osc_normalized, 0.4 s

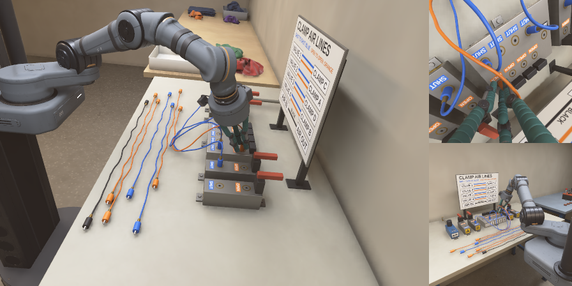R 711 -70 894, 33 30 -90, -22 95 23, 18. Base. Camera 602 -795 1362, 3 84 -54, 100 2 10

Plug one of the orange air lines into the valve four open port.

[0.002, 0.001, 0.080, -0.010, 0.005, -0.002, 0.82, 0.000, 0.000, 0.000]
